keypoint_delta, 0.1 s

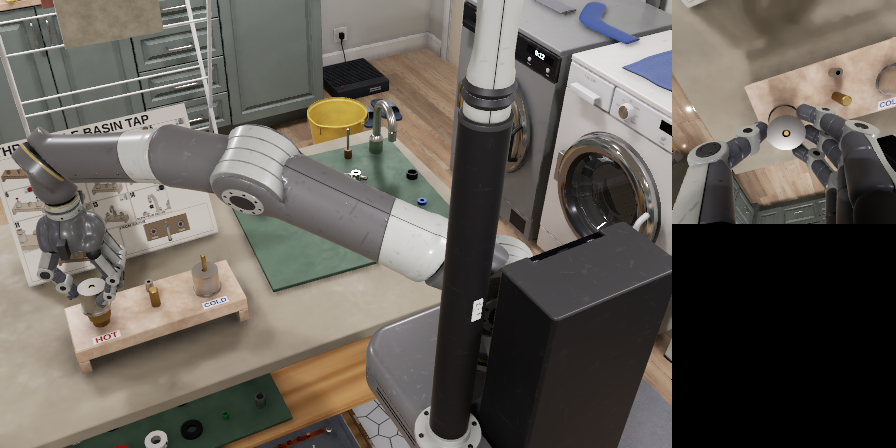R -465 903 994, 2 100 2, 100 -2 9, 45, tips 0 -33 176, 30 24 177, 0 36 179, -30 24 177. Base. Camera 1054, -1 61 79, 100 2 0

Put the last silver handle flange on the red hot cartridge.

R500519500514500501485501499t500508498i500501500m500489498r500500500 B500500500
